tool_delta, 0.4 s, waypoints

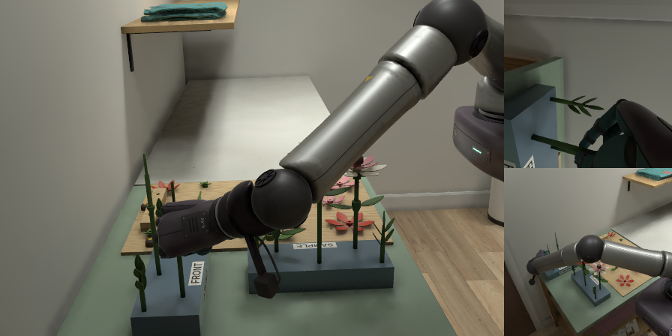R -129 407 778, -24 59 77, -96 -3 -27, 0, tips 17 37 124, 17 55 126, 6 45 63, -10 43 55, -22 42 50. Base. Camera 532, -1 33 94, 100 4 0

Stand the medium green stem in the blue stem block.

R509500507t501511496i501488496m500500500r500499500l501499500
